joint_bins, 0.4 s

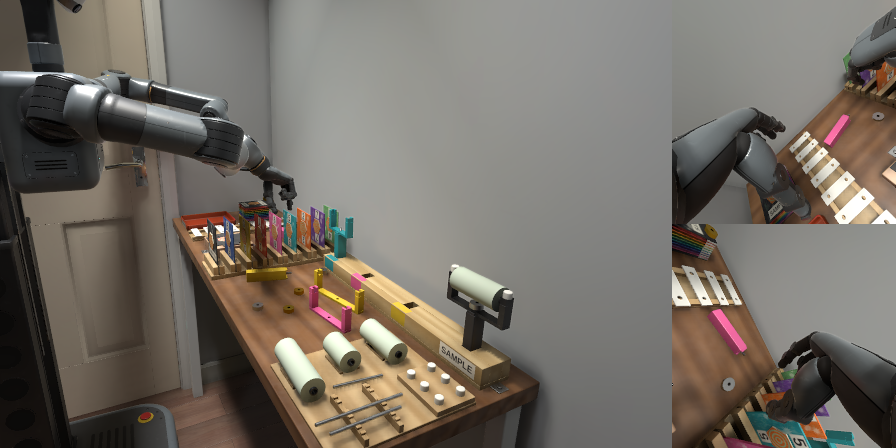R joints 72 31 -85 96 32 -72 65, 608 45 132, 14 -28 -95, 92 39 3, 33, tips 17 13 123, 26 79 125, 6 44 75, -13 41 67. L joints 63 94 -69 107 -99 44 -152, 560 288 209, 0 0 -100, -99 12 0, 96, tips 17 13 122, 29 -106 123, 6 -107 125, -18 -107 121. Torso joints 692. Base. Camera 201 -1204 476, 41 87 -29, 91 -42 2

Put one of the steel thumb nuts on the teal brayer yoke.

109 78 120 70 112 97 189 87 128 128 128 128 128 128 128 128 128 128 127 128 127 129 128 128 129 127 127 255 128 128 128 128 128 128 128 128 128 128 128 128 128 128 128 128
